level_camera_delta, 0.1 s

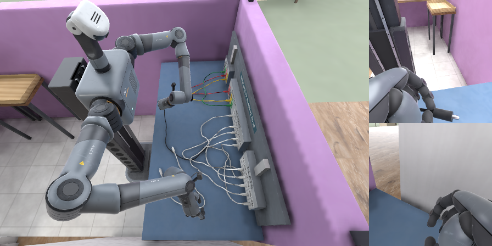R 40 842 87, 40 91 11, 10 8 -99, 6, tips 17 31 108, 25 62 109, 6 44 75, -13 40 66. L -161 898 723, 8 85 53, 97 -19 15, 0, tips 14 -37 106, 24 -51 109, 6 -45 64, -14 -42 57. Base. Camera 984, -3 85 53, 100 4 0

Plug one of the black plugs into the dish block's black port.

R500500500500500500499t500500500i500500500m500499499r500500500 L509495557506513497501t505486493i499513490m500500500r500500500 B500500500
